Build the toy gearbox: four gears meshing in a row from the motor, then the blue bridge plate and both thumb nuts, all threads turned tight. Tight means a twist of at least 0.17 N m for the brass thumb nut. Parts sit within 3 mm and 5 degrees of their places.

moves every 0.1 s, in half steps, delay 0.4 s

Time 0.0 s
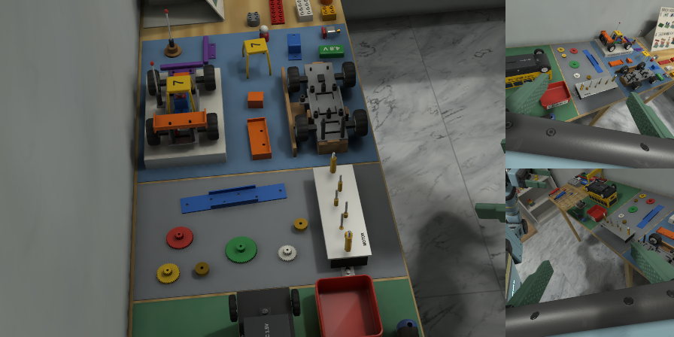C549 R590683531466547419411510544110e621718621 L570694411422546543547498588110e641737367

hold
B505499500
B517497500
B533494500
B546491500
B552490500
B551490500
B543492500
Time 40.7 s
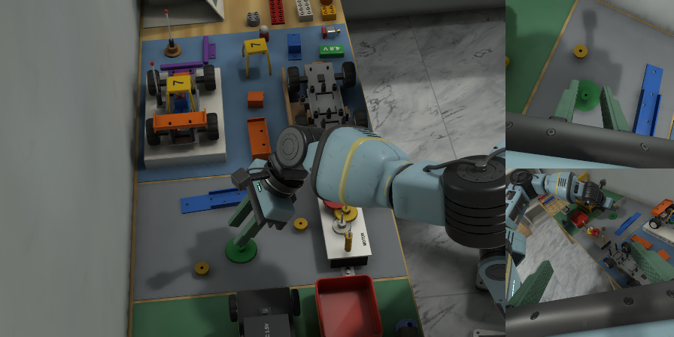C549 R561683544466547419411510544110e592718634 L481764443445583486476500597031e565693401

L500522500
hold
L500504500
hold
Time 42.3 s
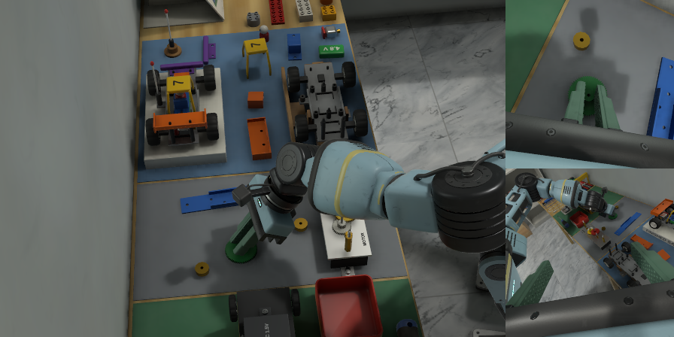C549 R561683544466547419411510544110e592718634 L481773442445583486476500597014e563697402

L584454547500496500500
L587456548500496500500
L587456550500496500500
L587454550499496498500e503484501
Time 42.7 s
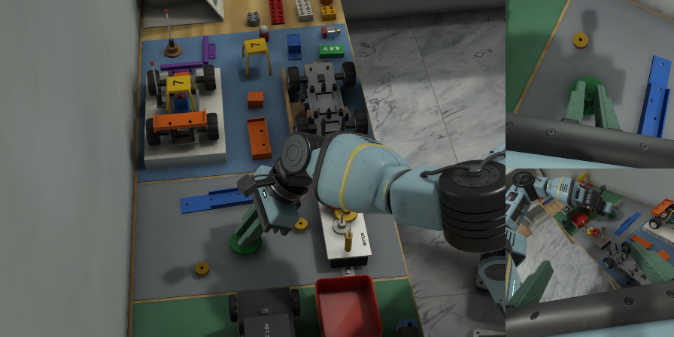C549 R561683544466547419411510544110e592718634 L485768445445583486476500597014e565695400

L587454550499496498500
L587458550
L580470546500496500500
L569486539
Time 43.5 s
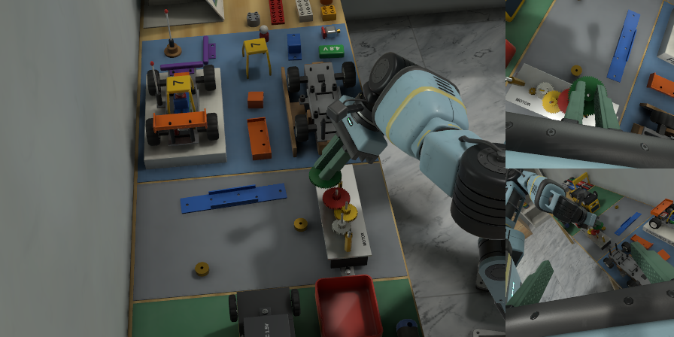C549 R561683544466547419411510544110e592718634 L521750465445582483472500596014e567686401

hold
hold
L499502498
L499504498
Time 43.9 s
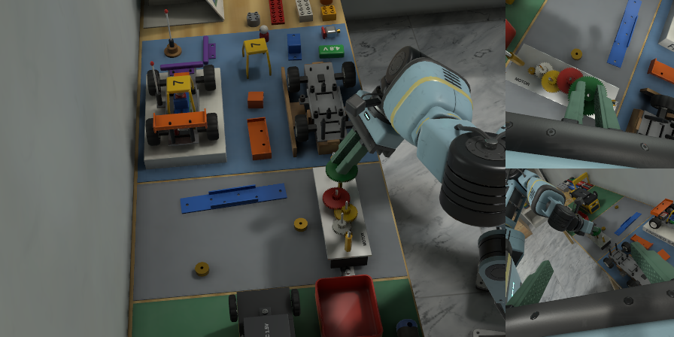C549 R561683544466547419411510544110e592718634 L527752468446582483471501596014e564685404

L499508498
L497510499
L497510499
L499510498
L500512500
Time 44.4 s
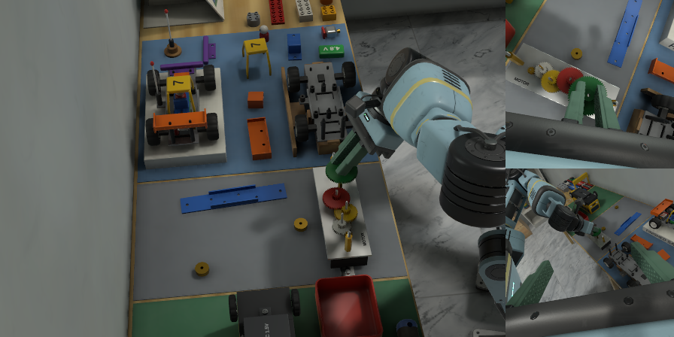C549 R561683544466547419411510544110e592718634 L527753468446582483471500596014e564685404

L500514500
L500512500
L500512500
L500510500
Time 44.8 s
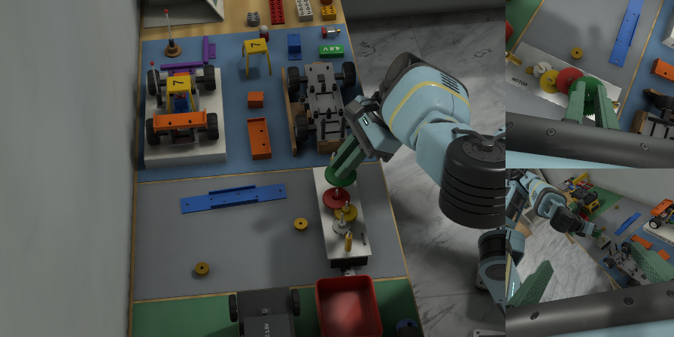C549 R561683544466547419411510544110e592718634 L526755468446582483471500596014e564686404

L500510500
L500508500
L500506500
L500504500
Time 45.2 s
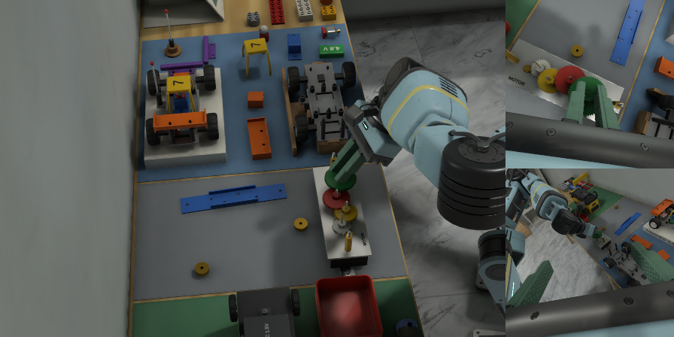C549 R561683544466547419411510544110e592718634 L526757468446582483471500596014e563687404

hold
hold
L500502500499500498510
L500502500499500498506
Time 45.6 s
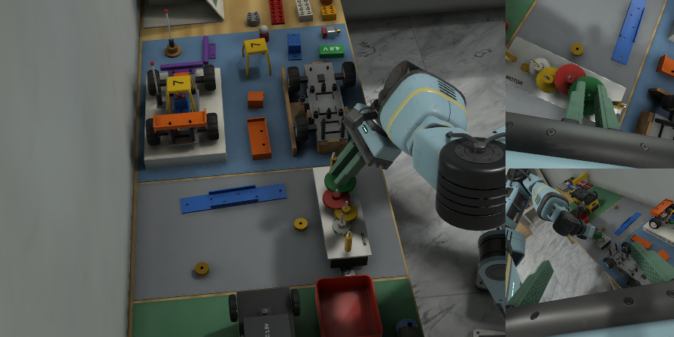C549 R561683544466547419411510544110e592718634 L526759468446582483471500596014e563688404

hold
hold
L500492500
L500480500
L485468501
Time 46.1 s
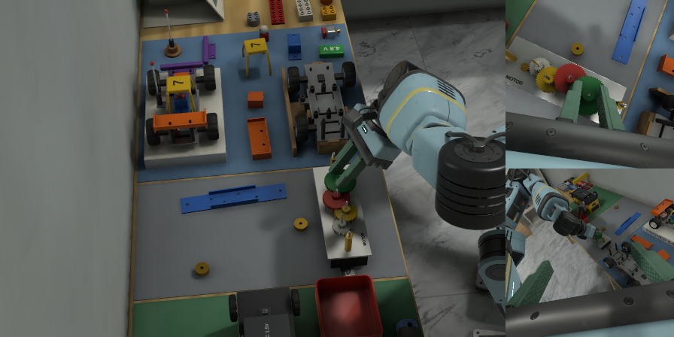C549 R561683544466547419411510544110e593718634 L526759468446583483471501596024e562688405

L461462503502502499500e507492495
L436474505502506499500
L415498506500508500500
L405516506500508500500
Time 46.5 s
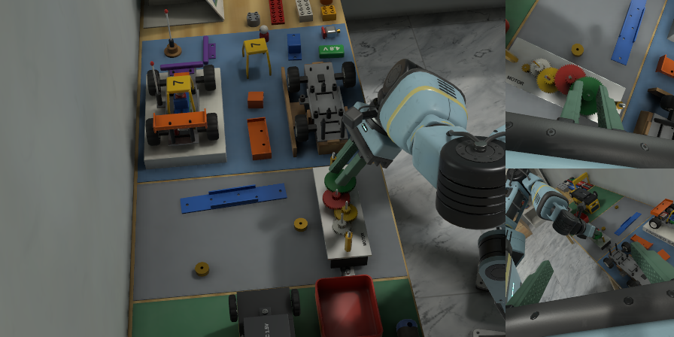C549 R561683544466547419411510544110e592718634 L526757468446583483471501596020e563687404

L403522507500508500500
L403522507502510499531e476514528
L403522507502510499500e475516530
L405520506500508500500e472516535
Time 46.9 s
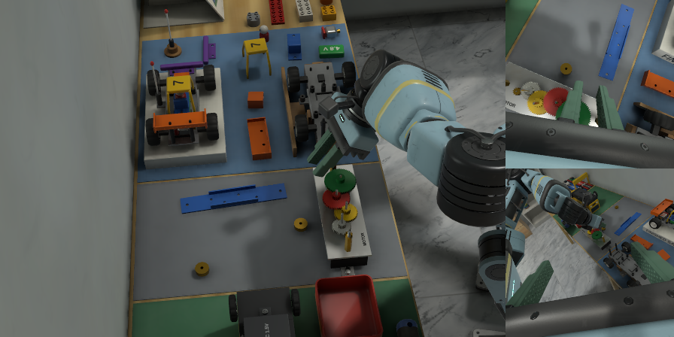C549 R561683544466547419411510544110e592718634 L514753469446583485474500597020e563686405

L407520507500508500500
L424518506500508500500
L451518505
L475512502500502500500
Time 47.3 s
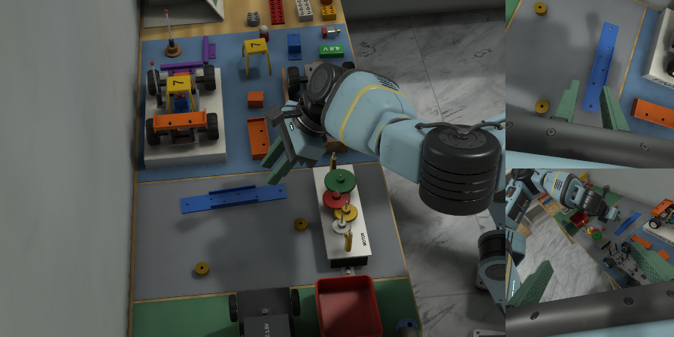C549 R561683544466547419411510544110e592718634 L496757470446584489480500598030e558688411

hold
hold
L500500500
hold
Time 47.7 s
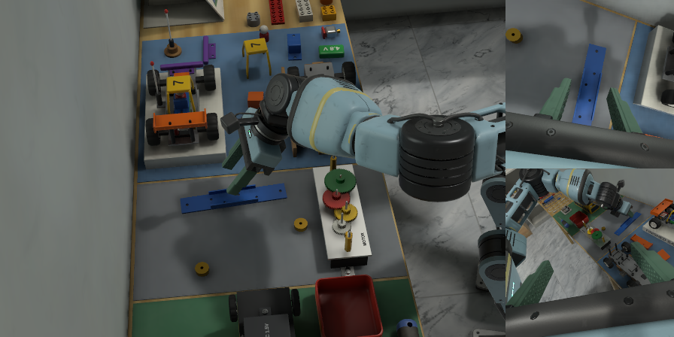C549 R561683544466547419411510544110e592718634 L477761471446584492485500599051e552691419

L500506500
L503518503
L503530503
L504540505499502498500
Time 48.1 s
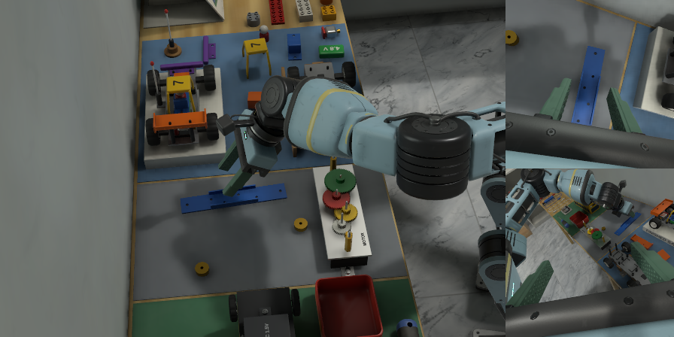C549 R561683544466547419411510544110e592718634 L476762471446584492485500599051e552691419

L504542505
L503536503
L502528499
L500518500
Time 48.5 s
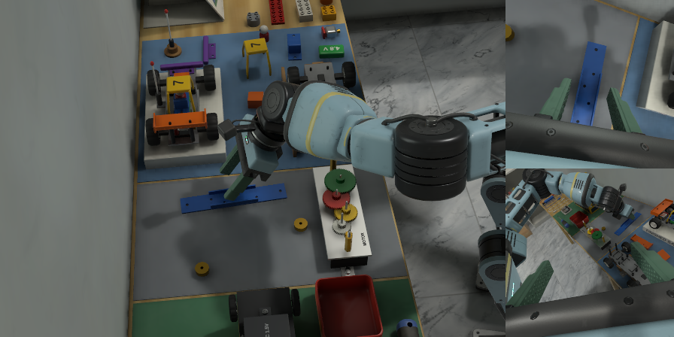C549 R561683544466547419411510544110e592718634 L476767472446584492485500599051e551692420

L500512500
L500506500
hold
hold
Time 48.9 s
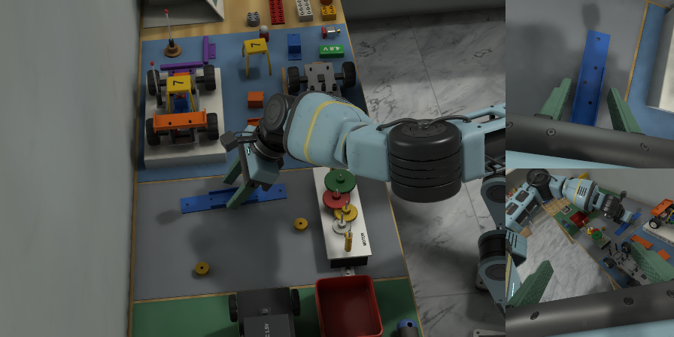C549 R561683544466547419411510544110e592718634 L477773472447584492486501599051e550695422

L500500500500500500470
hold
hold
hold
hold
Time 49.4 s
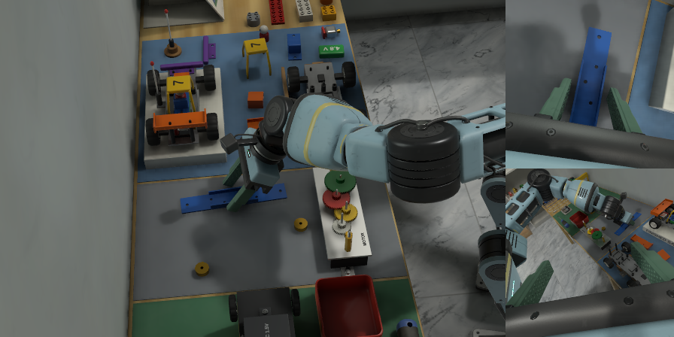C549 R561683544466547419411510544110e592718634 L477775472447584492486501599051e550696422

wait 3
L500486500e504500492
L500468500
L500444500
L504426499500496500500
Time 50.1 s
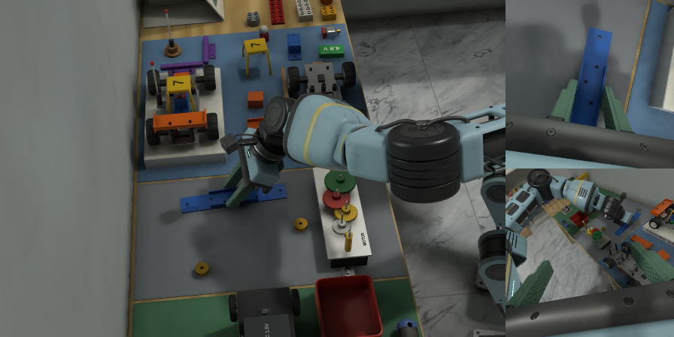C549 R561683544466547419411510544110e592718634 L477775472447584492486501599035e550696422

L525424491500480500500
L546434482500458500500
L571456473500438500500e508476497
L588476467500422500500
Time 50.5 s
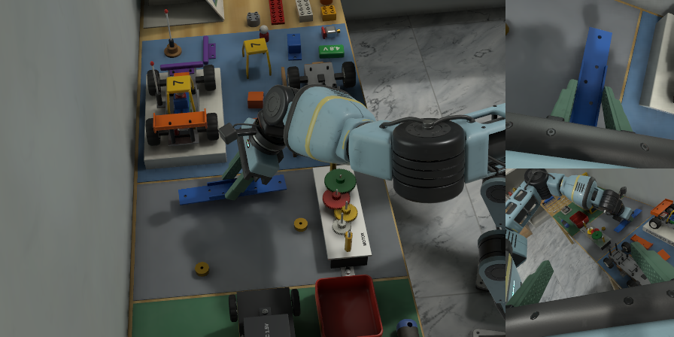C549 R561683544466547419411510544110e592718634 L477766472447584492486500599035e551694420

L597486464500414500500
L600488465500414500500
L603488466499414498500
L603488468499414498500e500498500
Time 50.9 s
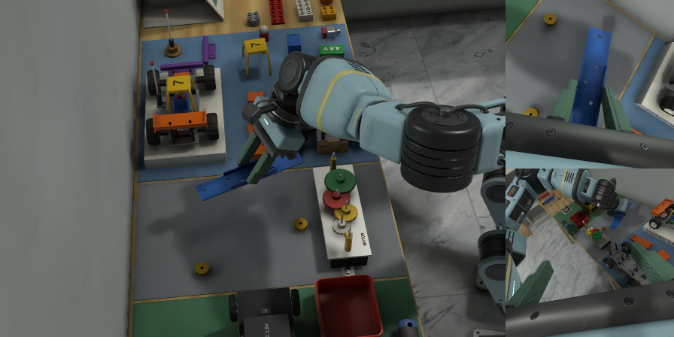C549 R561683544466547419411510544110e592718634 L489754468452584475453500588035e553686419

L602488470499414498500e502500495
L594492473499420498500e507492491
L567502481497442499500e506492494
L537512489497468499500e504490499
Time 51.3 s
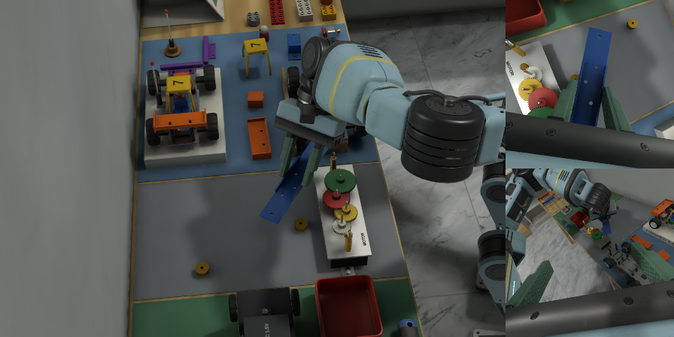C549 R561683544466547419411510544110e592718634 L507752461472584454414500551035e554683420

L516512497500486500500
L504504501
hold
hold
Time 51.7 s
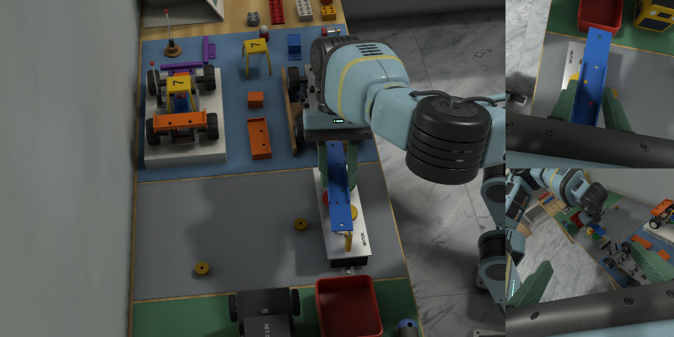C549 R561683544466547419411510544110e592718634 L526750456501583445400500497035e555682418

L500502500
L499504498
L499506498
L501508497
L501510497
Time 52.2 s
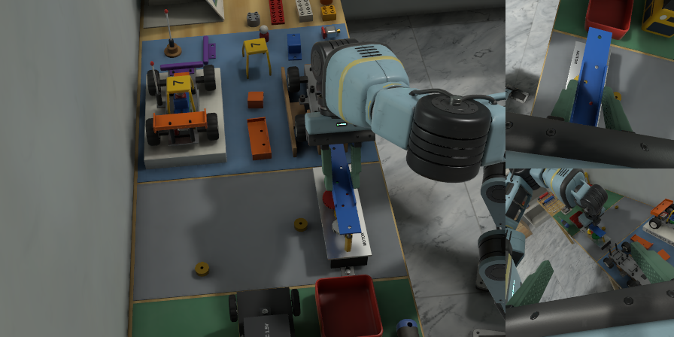C549 R561683544466547419411510544110e592718634 L528751456503584445400500494035e555681419

L499510498
L500510500501500502500
L500514500
L499514498
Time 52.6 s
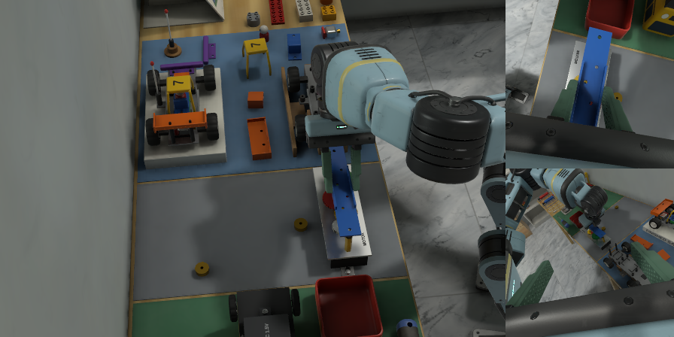C549 R561683544466547419411510544110e592718634 L528753455503584445400500494035e555681418

L499512498
L500510500
L499508498
L499506498
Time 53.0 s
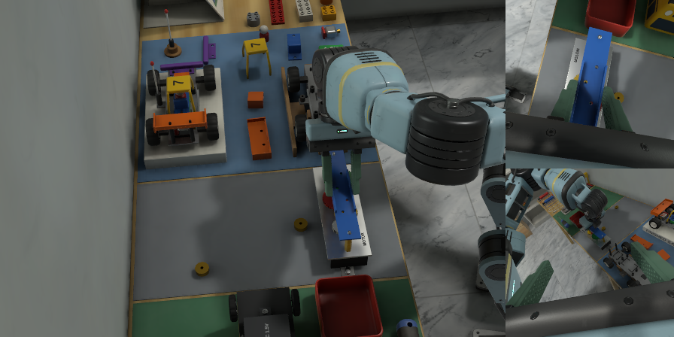C549 R561683544466547419411510544110e592718634 L528755455502584445400499494035e555682418

L499508498
L499510498
hold
L499500498
hold
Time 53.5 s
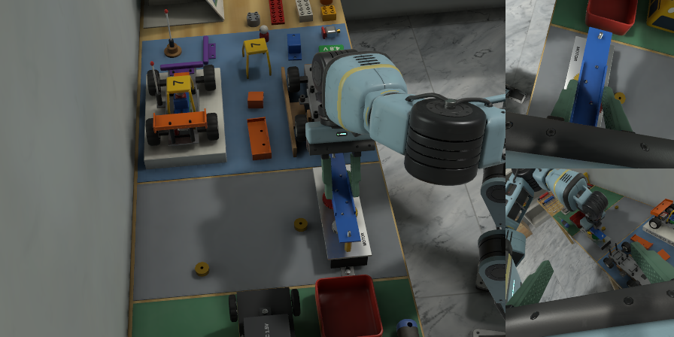C549 R561683544466547419411510544110e592718634 L528756455503584445400499494035e554683419

hold
hold
hold
hold
L502502499
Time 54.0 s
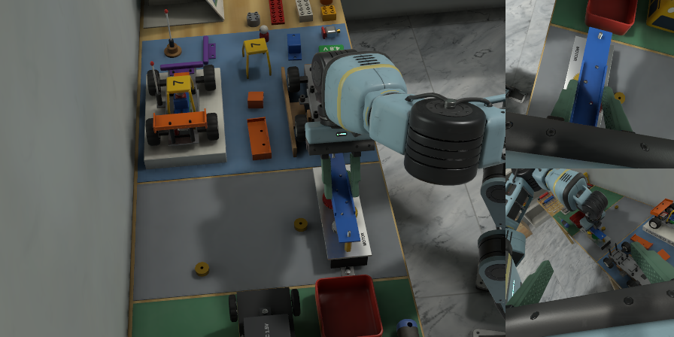C549 R561683544466547419411510544110e592718634 L528756455503584446400499494035e554683419

L502504499
L502506499
L499510498
hold
L500500500
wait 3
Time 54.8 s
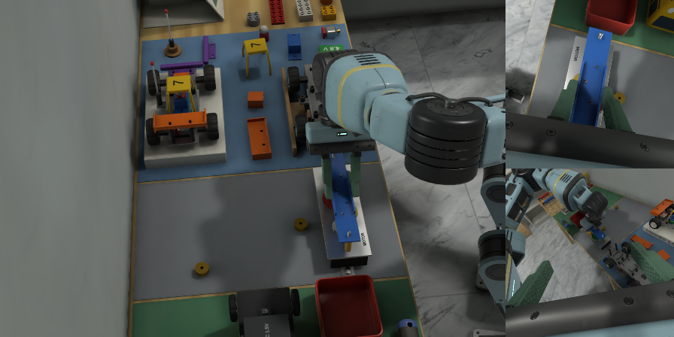C549 R561683544466547419411510544110e592718634 L528756455502584445400499494035e554683419

hold
hold
L501492497
L501484497
L499480498
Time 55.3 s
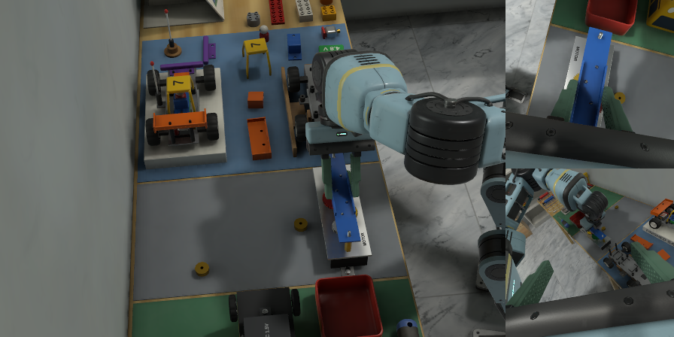C549 R561683544466547419411510544110e592718634 L528756455503584445400499494035e554683419

L500482500
L500488500
hold
hold
L500500500
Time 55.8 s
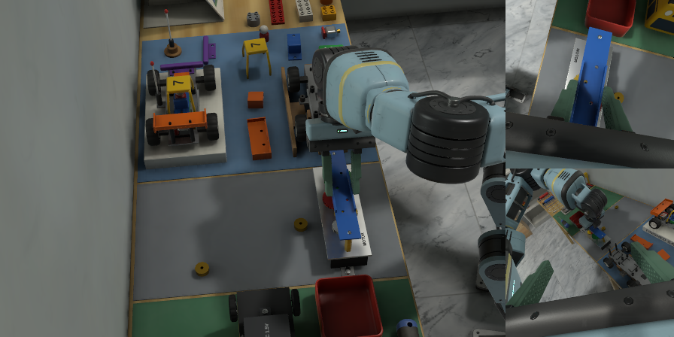C549 R561683544466547419411510544110e592718634 L528754455503584446400499494035e555681418

hold
L500502500
L501504502
L501508502
L500510500
L500512500
L500512500
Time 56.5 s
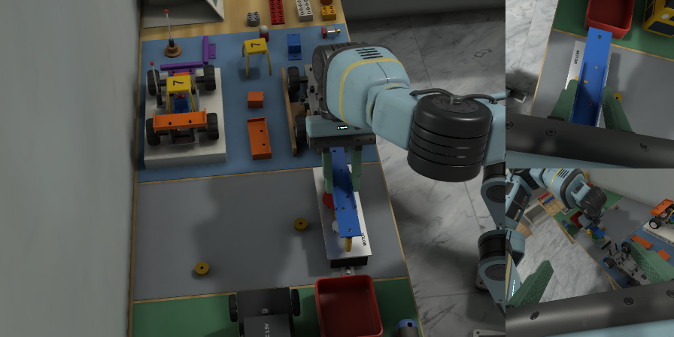C549 R561683544466547419411510544110e592718634 L528753455503584445400499494035e555681418

L500510500
L500508500
L500506500
L500504500
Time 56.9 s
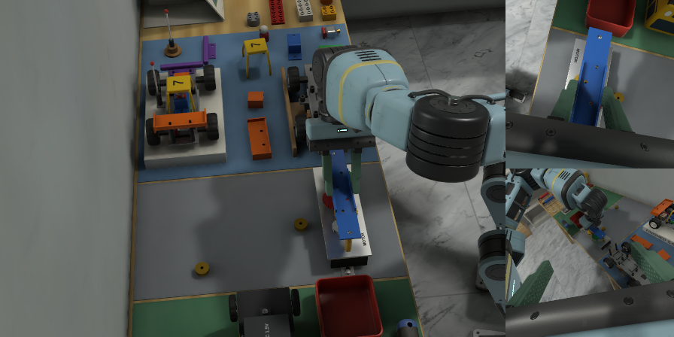C549 R561683544466547419411510544110e592718634 L528755455503584445400499494035e555681419

hold
L500502500
hold
hold
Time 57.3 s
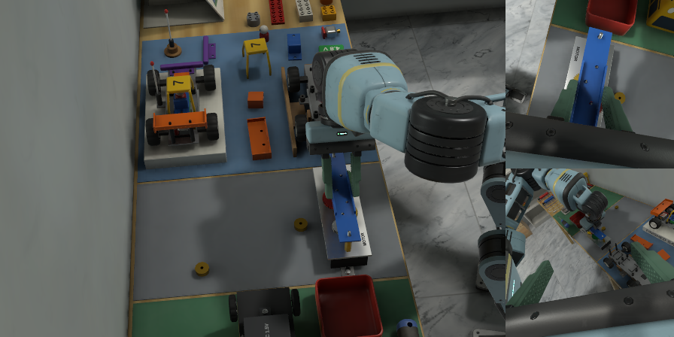C549 R561683544466547419411510544110e592718634 L528756455503584445400499494035e555682419

L500502500500500500511
hold
L500502500
hold
L500492500
L500476500
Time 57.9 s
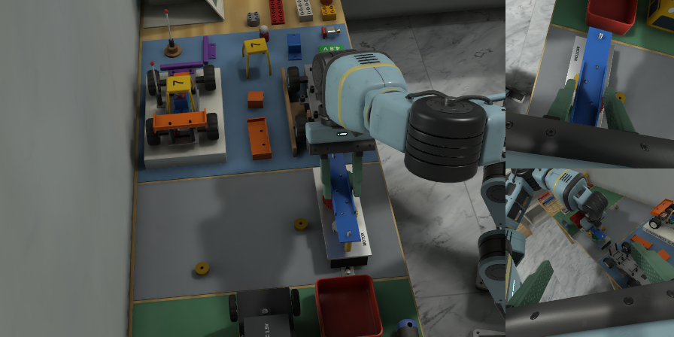C549 R561683544466547419411510544110e592718634 L528757455503584445400499494046e554682419

L496456501504506499500e512486487
L491438499508518499500e521482476
L480448498516538498494
L468478499524562496500
L463508498529576492500
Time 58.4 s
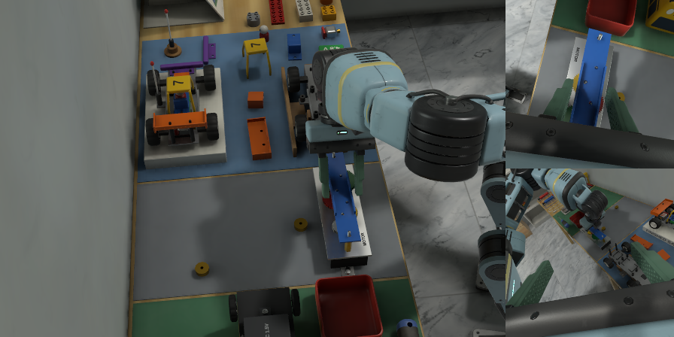C549 R561683544466547419411510544110e592718634 L528756455503584445400499494046e555681419

L464524500531582487500e537536436
L466528499530582483500e532540446
L468528499526582478500e524536460
L470530500521582476500e508534480
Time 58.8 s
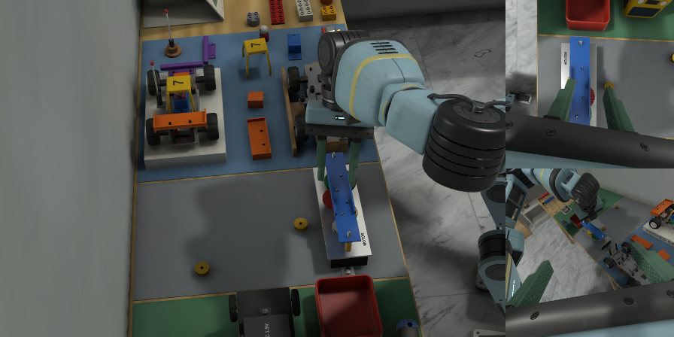C549 R561683544466547419411510544110e592718634 L524745455491590457402500521040e561679411

L474532499518582473500
L477540495513578472500
L479548495508570474500
L485552495503552480500
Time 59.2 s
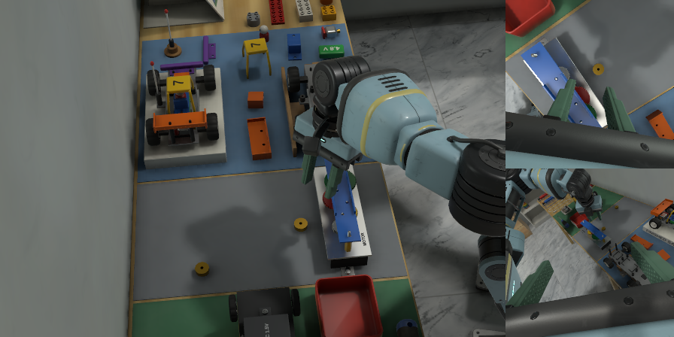C549 R561683544466547419411510544110e592718634 L516751455486598486431500573040e567686400

L493544498502528489500
L497530499501512497500
hold
hold
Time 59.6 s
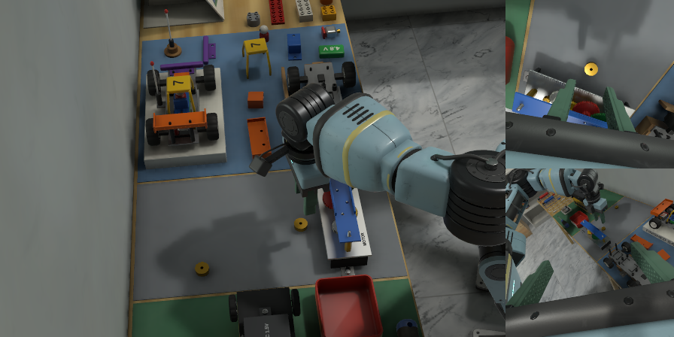C549 R561683544466547419411510544110e592718634 L511759454503600500481500598040e564691402

hold
L500500500
L500508500
L500520500
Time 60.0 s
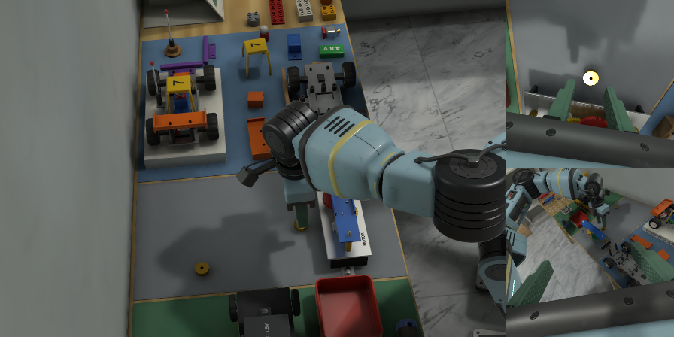C549 R561683544466547419411510544110e592718634 L510766454508600501494500600040e562693404

L498530501497500499500e493516505
L498536501
L498534501
L500526500
L500514500
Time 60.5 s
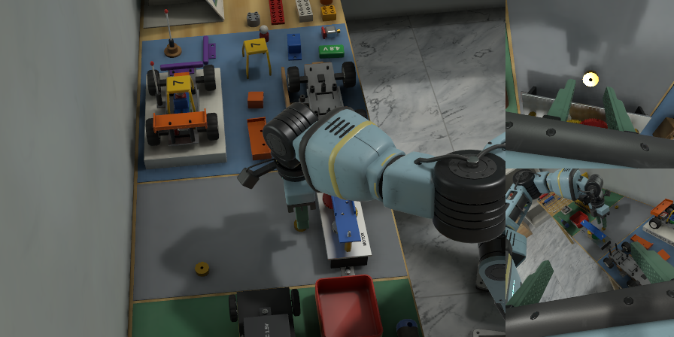C549 R561683544466547419411510544110e592718634 L510768454508600501494500600040e562694404

L500506500
hold
L500500500500498500470
hold
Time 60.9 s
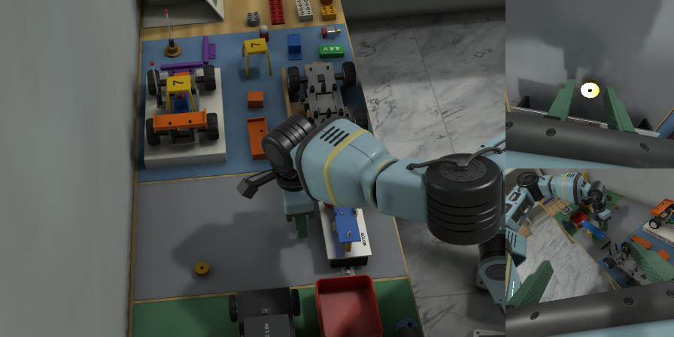C549 R561683544466547419411510544110e593718634 L510775454508600500494501600040e560697405

L500500500500500500500
hold
hold
hold
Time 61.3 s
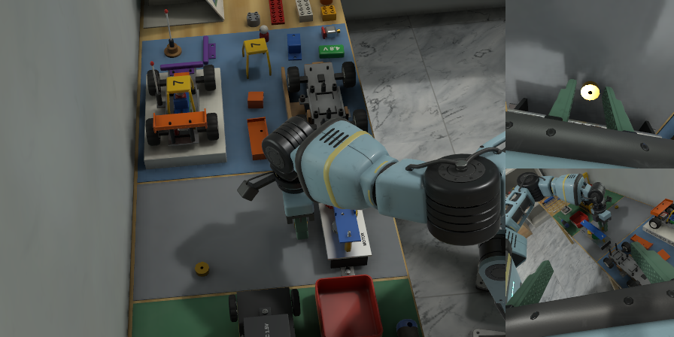C549 R561683544466547419411510544110e593718634 L510775454508600500494501600038e560697405

L500482500
L500464500
L500438500
L502420499500502500500
L507410495500508500500e515476488
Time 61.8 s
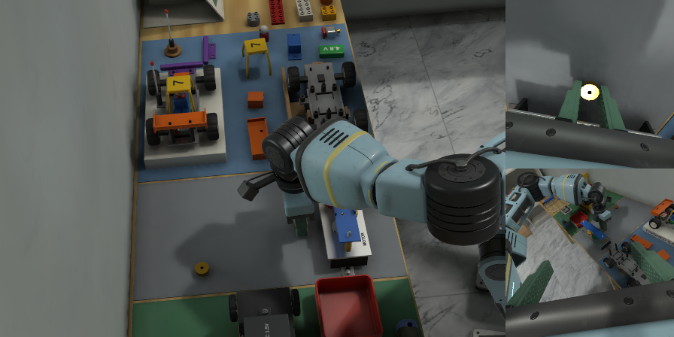C549 R561683544466547419411510544110e593718634 L510775454508600500494501600024e560697405

L518416485500518500500
L539442459499544498500
L560468436499572498500
L572486426499584498500
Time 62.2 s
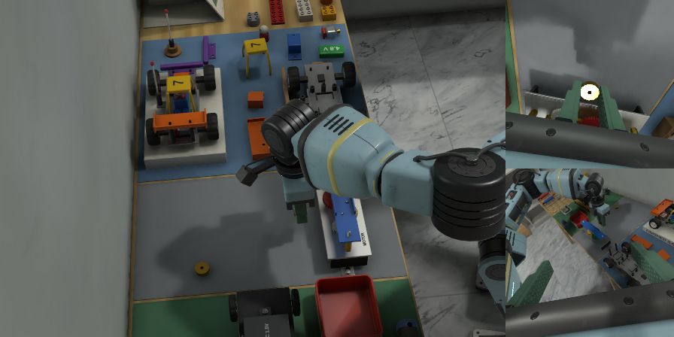C549 R561683544466547419411510544110e593718634 L510763454508600500494501600024e562692404

L571494430499582498500
L550506450499560498500
L526516472500534500500
L511514488500514500500
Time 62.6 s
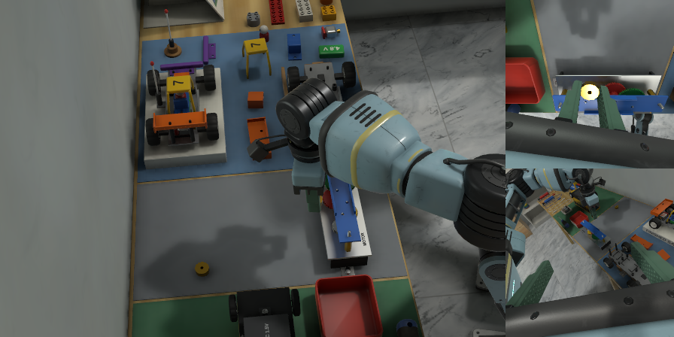C549 R561683544466547419411510544110e592718634 L518750446508600497526501597024e570690396

hold
hold
hold
L499500503
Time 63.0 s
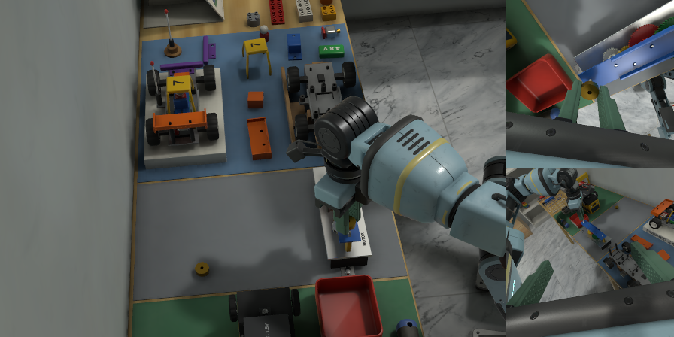C549 R561683544466547419411510544110e592718634 L529751435506600494565500576024e582695386

L501502502
L501506502
L501508502
L501510502
L503510501
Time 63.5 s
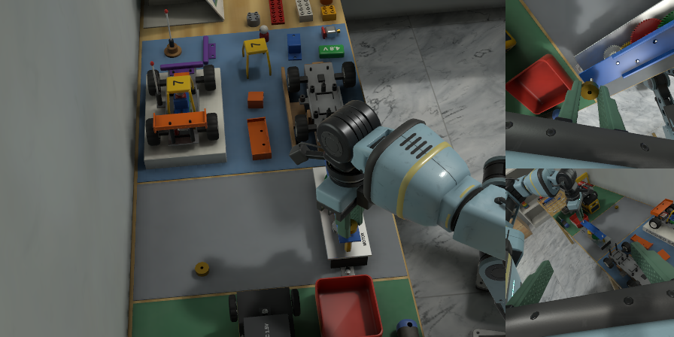C549 R561683544466547419411510544110e592718634 L529752435506600494566500575024e583695386

L502510499
L500510500
L500510500
L500508500
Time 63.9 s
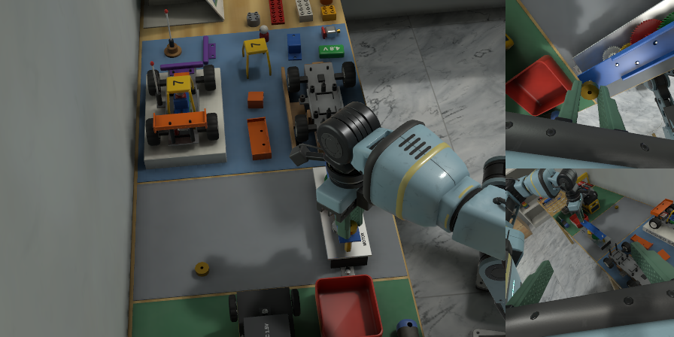C549 R561683544466547419411510544110e592718634 L529753435506600494566500575024e582696386

L500506500e496508501
L502504499
L502504499
hold
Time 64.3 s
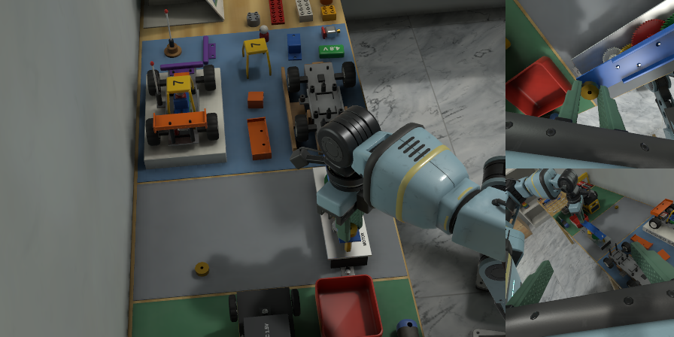C549 R561683544466547419411510544110e592718634 L529755436506600494566500575023e582696386

hold
L500500500
hold
hold
hold
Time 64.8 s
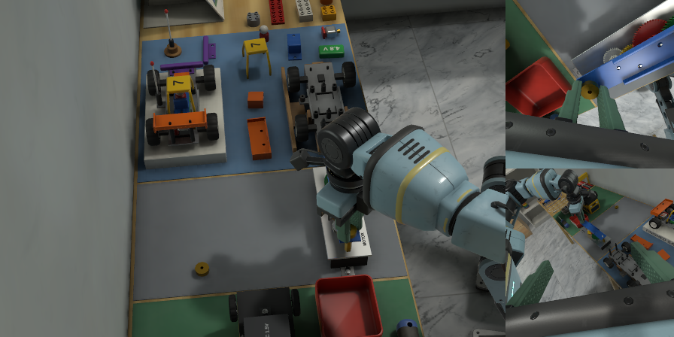C549 R561683544466547419411510544110e593718634 L529756435506600494566501575023e582697386

L500500500500500500521
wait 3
L500496500500498500500
L500486500500492500500
L502480499500476500500
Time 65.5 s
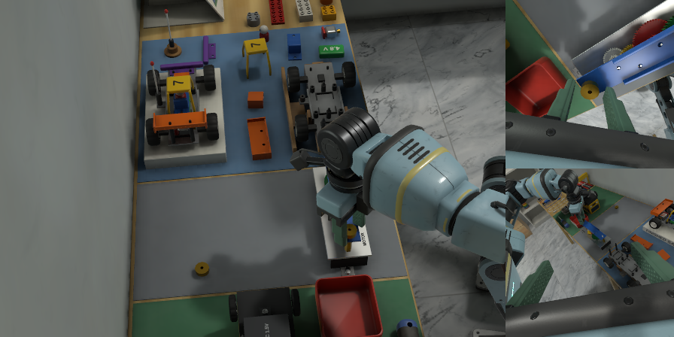C549 R561683544466547419411510544110e593718634 L529756435506600494566501575044e582697386

L503484501501446502500
L501492502503422501500
L501498502503412501500
L498500501501410502500
